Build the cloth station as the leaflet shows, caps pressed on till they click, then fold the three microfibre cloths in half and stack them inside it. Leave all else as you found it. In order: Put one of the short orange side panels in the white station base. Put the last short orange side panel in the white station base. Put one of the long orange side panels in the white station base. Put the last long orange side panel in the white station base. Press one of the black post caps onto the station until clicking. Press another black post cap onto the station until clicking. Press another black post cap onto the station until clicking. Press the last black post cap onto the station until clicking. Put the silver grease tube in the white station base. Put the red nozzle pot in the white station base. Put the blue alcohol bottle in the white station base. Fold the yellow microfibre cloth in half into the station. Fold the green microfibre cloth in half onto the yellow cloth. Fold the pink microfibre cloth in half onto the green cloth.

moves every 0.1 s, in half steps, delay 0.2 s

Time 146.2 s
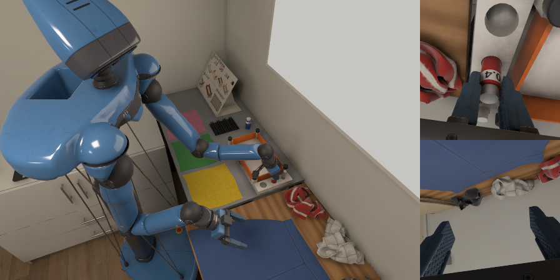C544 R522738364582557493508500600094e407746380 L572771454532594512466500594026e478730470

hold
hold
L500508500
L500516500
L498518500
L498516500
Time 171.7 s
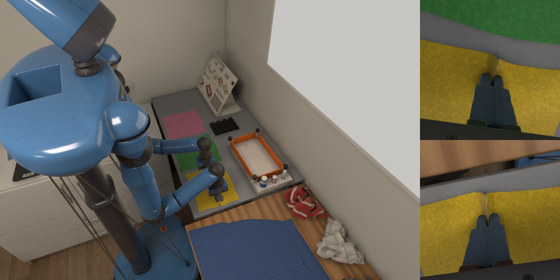C544 R498787433500600500406500467002e433736387 L484787474500600500594500534002e405734485

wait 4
R502494500 L502494502
R502480500 L502480502500500500500
R502464502502500498500 L502464500502500498500
R502452502503500492500 L502454500503500494500
R502450500503500488500 L502450500503500488500
R504452500504500484500 L504452502506500485500
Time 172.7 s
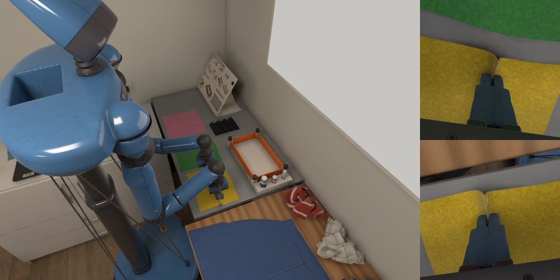C544 R498780433503600501406503466002e432736387 L484780475502600501594498534002e405735485

R506454503506500483500 L506454503506500483500
R507454505506500483500 L507454505506500483500
R513454508506500483500 L509454507506500483500
R517456510506500481500 L513456510506500483500
R518456514506500481500 L518456514506500481500
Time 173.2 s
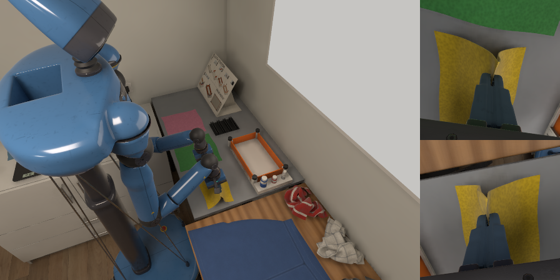C544 R500768434517598506407518467002e430735385 L486768476517598506593482533002e401735485

R520456517506500483500 L520456517508500481500
R524458519506500483500 L522458519508500483500
R528460522506500481500 L526460521506500483500
R529462524506500483500 L527462524506500483500
R529464528506500485500 L529466526506500485500
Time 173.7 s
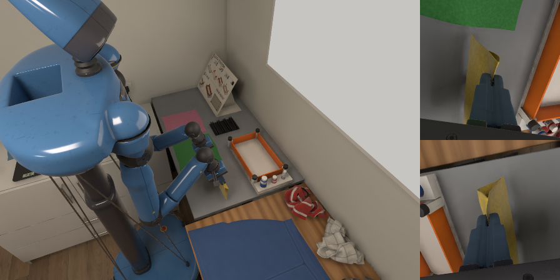C544 R506756438534593512412536469002e430735385 L491756480533594512588465531002e400735486

R530470532506500487500 L532470530504500486500
R534474535506500487500 L532472534504500486500
R536476535503500488500 L534474536506498487500
R534476535503500488500 L534478535505498489500
R527482528503500490500 L527484528503500490500
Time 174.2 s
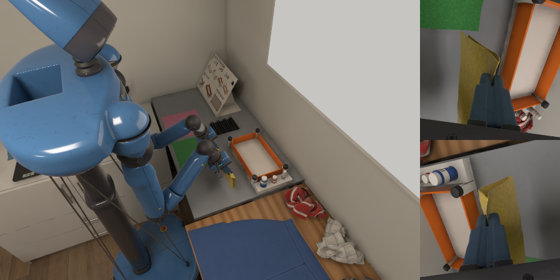C544 R514747447546587517418549471002e436736389 L499747488546588516582452529002e403735486

R518488520503500492500 L520486521503500492500
R509492511 L509492509
hold
hold
hold
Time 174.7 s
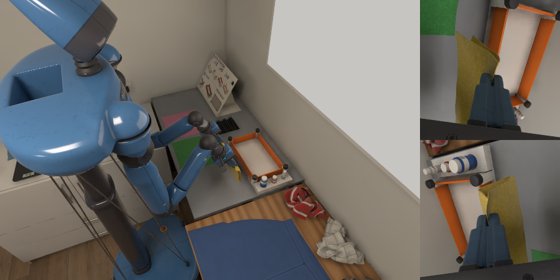C544 R520743453552584518421555472002e440735394 L505744494551584518579446528002e406734487

hold
hold
hold
hold
hold
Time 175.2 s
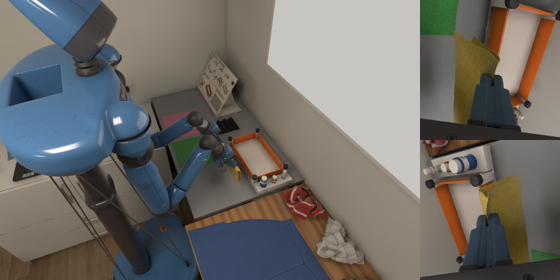C544 R520744453551584518421555472002e440735394 L505744494551584518579446528002e406734487

hold
hold
hold
hold
hold
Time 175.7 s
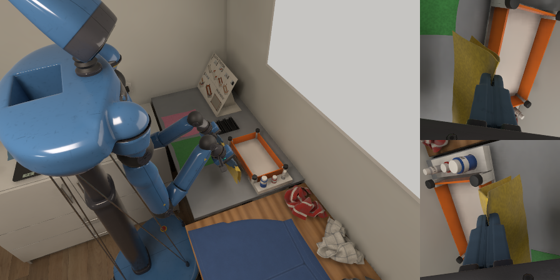C544 R520744453551584518421555472002e440735394 L505744494551584518579446528002e406734486

hold
hold
hold
R511498509500500498500 L511498511500500498500
R524496521500500496500 L523496523501500494500
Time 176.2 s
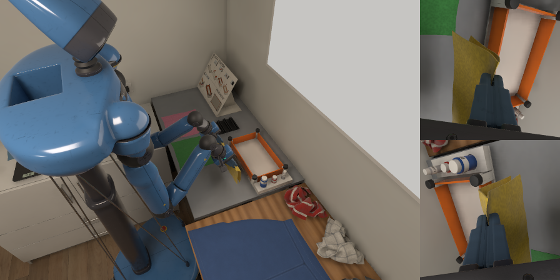C544 R520744453551584518421555472002e440735394 L505744494551584518579446528002e406734487

R534494535503500492500 L536494535503500492500
R543492544503500490500 L543492542503500492500
R549490546503500490500 L547490544503500490500
R549492544503498490500 L549492544503500490500
R552494539503498492500 L552494539503500490500
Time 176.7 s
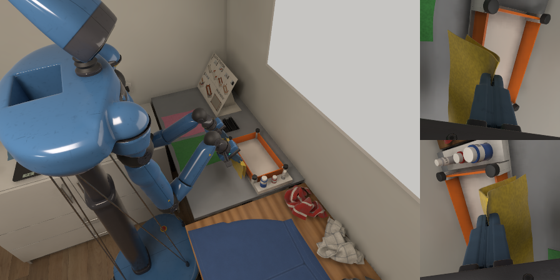C544 R528742461556580520424559473002e445735399 L513742502555581520576441528002e410734488

R555494531503500494500 L554494533503500492500
R557496525503500494500 L557498527503500494500
R560500524503500494500 L560500524502500496500
R560500524503500494500 L560500522502500496500
R560500522 L560498522501500494500
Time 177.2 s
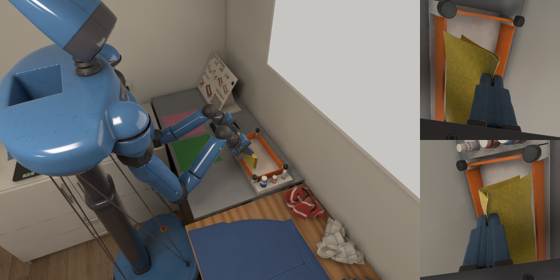C544 R545741471561576522428565474002e457731409 L530741512561577522572436526002e423730491

R560500522502500496500 L560498522501500494500
R560498524503500494500 L560498524502500496500
R560498522 L560498524502500496500
R560498522500500496500 L560500522501500494500
R560500522503500494500 L560500522501500494500
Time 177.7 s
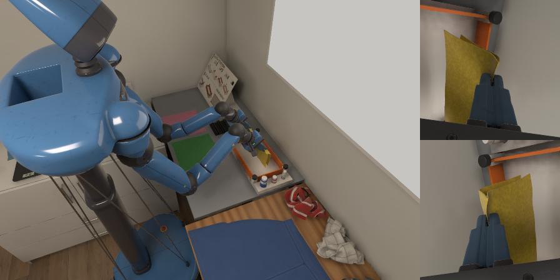C544 R561741477564574523431567475002e465727415 L546741518563574523570433525002e433725493

R560500522 L560500522
R560500522500500496500 L560500522502500496500
R560502524500500496500 L560502522503500494500
R556510521 L556510521
R552518519 L552518519
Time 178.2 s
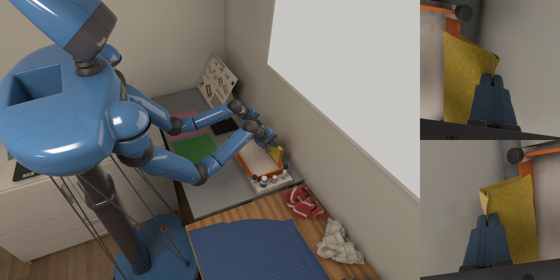C544 R578742483566571523433570476002e476719421 L563742525566572524568430524002e446717497

R537532513 L537532513
R519542506 L519542506
R504542500 L506542501
R498532500 L498532498
R496518500 L496516498
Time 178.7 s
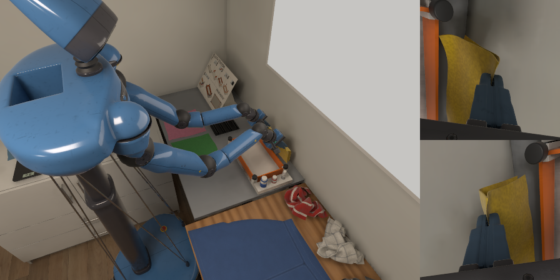C544 R588751487566571524433570476002e485712426 L573752529566571524567429524002e455707500

hold
hold
hold
hold
hold
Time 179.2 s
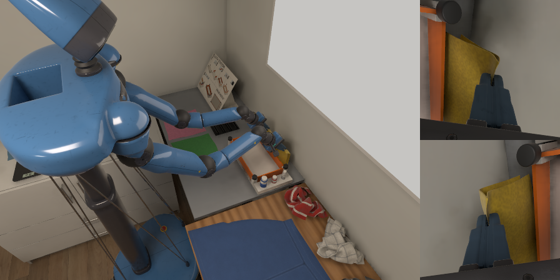C544 R588754487566571524433570476002e484712426 L573754528567571524567429524002e455708499

R498498500500500498500
hold
hold
hold
hold
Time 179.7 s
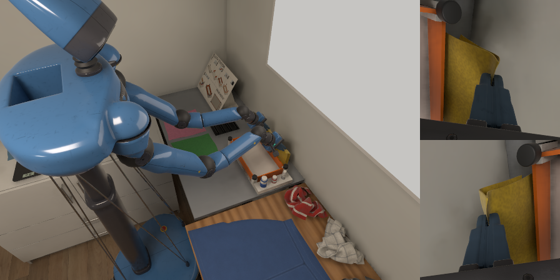C544 R588753487567571524434571476002e484712425 L573754528567571524567429524002e455708499

hold
hold
hold
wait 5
R490502497500500502500 L490504497500500502500
R481508492500500504500 L479508493
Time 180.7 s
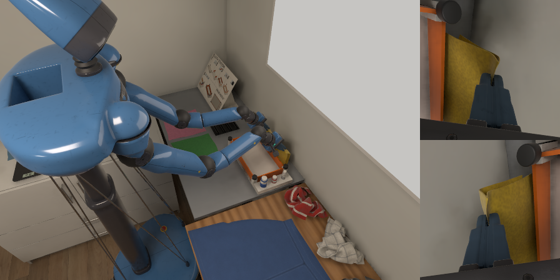C544 R588754487567571524434571476002e484712425 L573754528567571524567429524002e455708499

R469512488500500504500 L467512488498500504500
R459514487497500506500 L460514485497500506500
R456516484497500506500 L458518485497500508500
R458518485497500506500 L458520485497500508500
R462522485497500508500 L460522485497500508500
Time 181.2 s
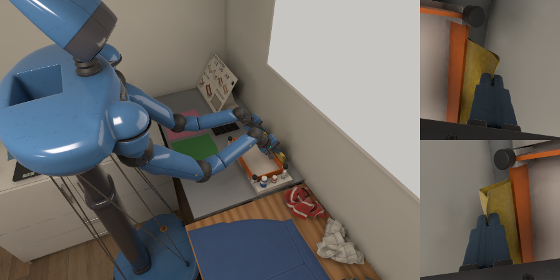C544 R580757484564574523431568475002e480716423 L565757526564574523570433525002e450713498

R463524487497500510500 L461524487497500510500
R463528487497500512500 L463528487497500512500
R463530487496500514500 L463530487496500514500
R463534487494500515500 L463532487494500513500
R465532488494500515500 L465532488494500513500
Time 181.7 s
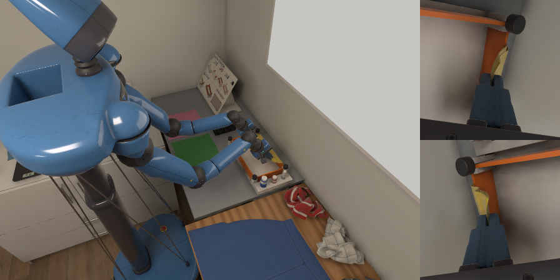C544 R569764480557580520425560473002e474721419 L554764522556580520576440527002e443719496

R465534488494500515500 L465534490496500516500
R465536488494500513500 L467536488496500516500
R467538488494500513500 L469538488494500515500
R471536490496500516500 L471538490494500515500
R475534491496500516500 L473536491494500515500
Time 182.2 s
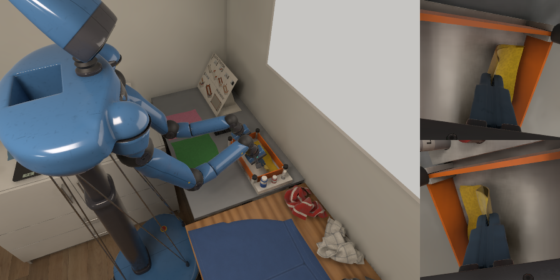C544 R560773477545588516417548470002e471723418 L545773518545588516583452529002e440721496

R479532491494500515500 L477532491494500515500
R485524494494500513500 L485522494497500512500
R490514497497500510500 L490514497497500508500
R494506499 L494506499497500506500
hold
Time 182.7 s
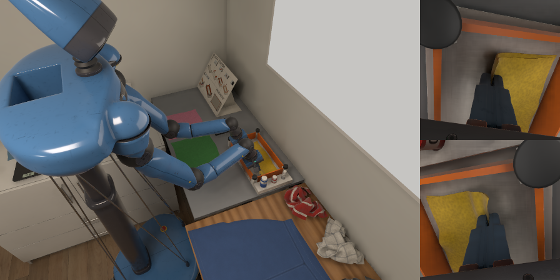C544 R554782475533594512412535468002e472723418 L539782516534593512588464531002e441720496

hold
hold
hold
R500500498500500500512 L500500500500500500512
hold
hold
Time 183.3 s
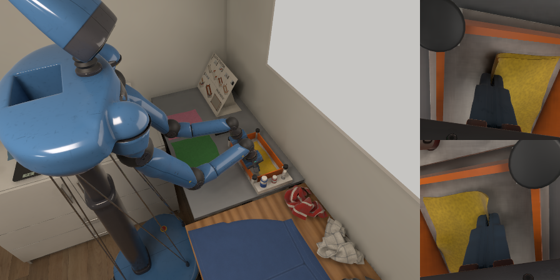C544 R554782475532594512412534468002e472723418 L539782516532594511589466532002e441720496

hold
hold
hold
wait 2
R496488500 L496488498
R490476497 L492476497
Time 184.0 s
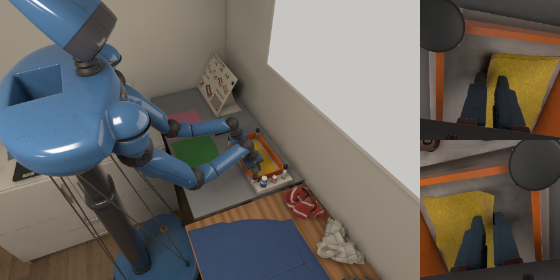C544 R554782475532594512412534468014e472723418 L539782516532594511589466532014e441720496

R486464496 L489464495
R486454496500500502500 L485454494500500502500
R488450497497500506500 L486450496500500504500
R489450495497500508500 L490450497497500508500
R492450497497500508500 L492450497497500508500
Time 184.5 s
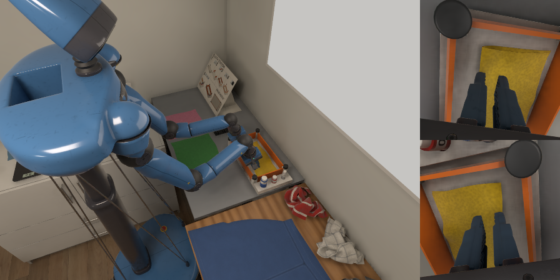C544 R551773474531594511411533468014e470724417 L536773515531594511589467532014e439721495

R492452497497500508500 L492452497497500508500
R494460499497500506500 L492460497497500508500
R494472497497500506500 L494470499
R496484500 L496484500500500502500
R498494500
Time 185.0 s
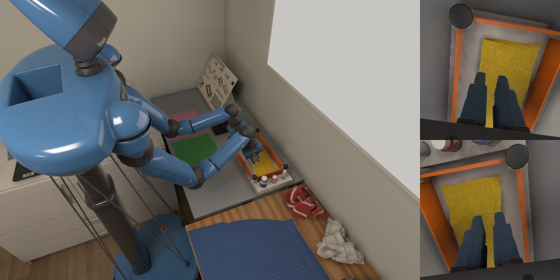C544 R549761473525596509409527467014e472722419 L534761514525596508591474533014e441720496

hold
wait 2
R479498505500500502500 L479500505500500502500
R456498513500500504528 L456498513500500504528
R431500520500500504500 L431498520497500506500
R410500525497500506500 L412500525497500506500
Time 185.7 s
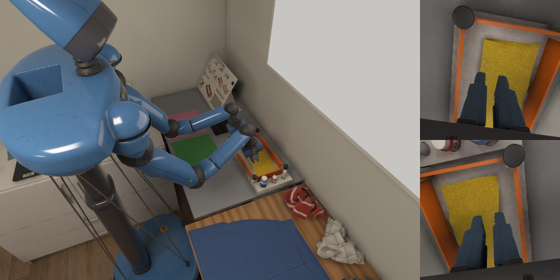C544 R547760473524597508409525467014e472722419 L532760515524597508591475532014e441720496

R404502528497500508500 L406504528497500508500
R406506528497500510500 L406508528497500510500
R408514529497500510500 L407512531497500510500
R409518531497500510500 L409518531497500510500
R407518533497500512500 L409520533497500512500
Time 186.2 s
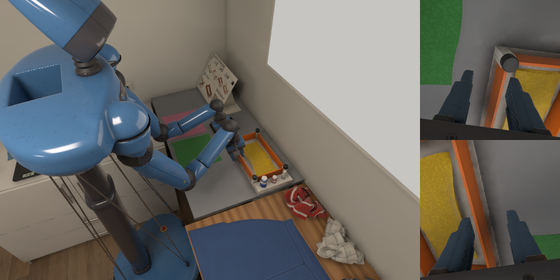C544 R524760480518598506408519467042e462726419 L509761521518598506592481533042e426728497

R407518533497500512500 L409520533497500512500
R409520533497500510500 L409520533497500510500
R407522533497500510500 L409520533497500510500
R407520531497500510500 L409520533499500510500
R411520531497500510500 L411522533499500512500
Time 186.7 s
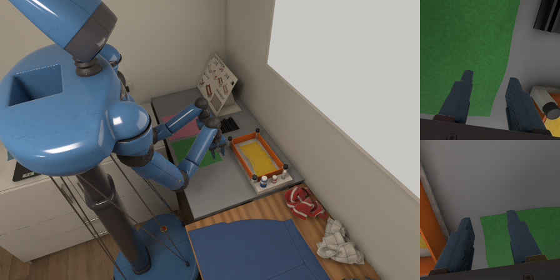C544 R498766489509600503406510467042e454728421 L484766530509600502594491534042e410733496

R422530528499500510500 L424530529497500510500
R437540522499500508500 L439540523497500508500
R464546512 L464546512
R489542505 L489544505
R500526500 L500526500
